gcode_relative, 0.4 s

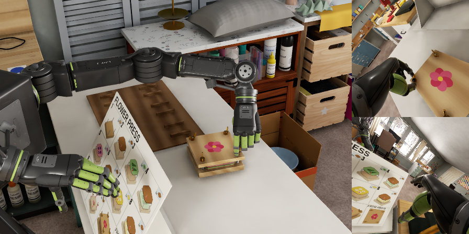R 451 -118 267, 36 21 -91, 78 46 42, 96, tips 15 -12 123, 21 106 124, 4 107 125, -13 107 122, -28 105 102. L 587 395 70, 0 0 -100, -36 93 1, 6, tips 15 -31 124, 22 -61 125, 7 -44 74, -10 -40 66, -21 -39 59. Base. Camera 918 -630 870, -39 75 -54, 90 44 -4

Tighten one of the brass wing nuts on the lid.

T2 G91 G1 X0.1 Y-0.2 Z1.4 A0.2 B0.0 C4.0 S0.0
T2 M100 (thumb) 2.5 0.9 0.4
T2 M100 (index) -1.1 -3.3 0.8
